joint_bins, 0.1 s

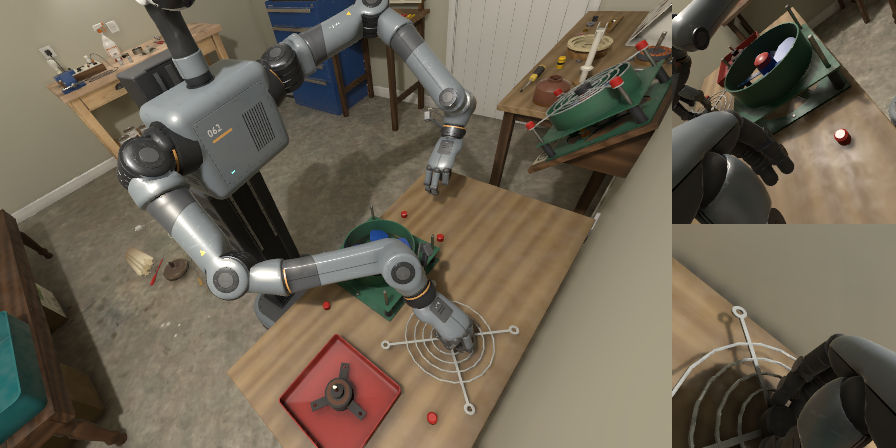R joints 42 18 -44 71 11 -67 57, 699 -85 39, 1 0 -100, 99 -13 1, 26, tips 17 25 123, 25 67 124, 6 68 124, -14 42 57. L joints 80 84 -101 99 141 -49 -86, 502 303 94, 1 0 -100, -4 100 0, 48, tips 17 -15 123, 26 -79 125, 6 -79 125, -13 -40 67. Torso joints 657. Base. Camera 773 -376 731, -51 47 -72, 80 57 -20

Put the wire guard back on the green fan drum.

131 132 129 136 132 120 127 28 128 128 128 128 128 128 128 128 128 128 128 128 128 128 128 128 128 128 128 126 128 128 128 128 128 128 128 128 128 128 128 128 128 128 128 128
